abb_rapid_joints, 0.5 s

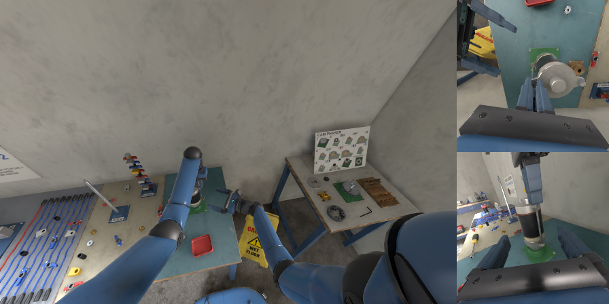R joints 0 6 66 95 -60 72, 559 -24 162, 50 86 -9, 87 -50 0, 94. L joints -18 36 67 0 -103 5, 617 43 219, 0 0 -100, 22 98 0, 9. Torso joints 790. Base. Camera 111 -15 939, 70 -13 -70, -18 -98 0
T_ROB_R: MoveAbsJ [0.0,6.3,65.5,94.6,-59.8,71.8], vmax, fine, tool0;
T_ROB_R: g_MoveTo 94.0;
T_ROB_L: MoveAbsJ [-17.8,36.5,67.1,0.0,-103.4,5.3], vmax, fine, tool0;
T_ROB_L: g_MoveTo 8.8;
Set_torso [789.6];
Set_base [0.0,0.0,0.0];

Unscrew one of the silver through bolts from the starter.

T_ROB_R: MoveAbsJ [0.0,6.3,65.6,94.6,-59.8,71.9], vmax, fine, tool0;
T_ROB_L: MoveAbsJ [-17.8,36.5,67.1,0.0,-103.5,72.9], vmax, fine, tool0;
T_ROB_L: g_MoveTo 0.1;
Set_base [0.0,-0.1,0.0];
